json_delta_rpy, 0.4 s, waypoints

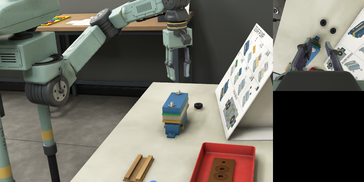R 639 163 1011, 1 0 -100, 82 57 0, 42. Base. Camera 920 -1076 1406, -31 89 -34, 95 31 -7

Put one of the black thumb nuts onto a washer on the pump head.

{"arm": {"position": {"x": -9.5, "y": 47.7, "z": -25.7}, "rotation": {"roll": -0.1, "pitch": 0.0, "yaw": 30.2}}, "base": {"forward": -0.1, "left": 0.0, "turn_left": 0.0}}
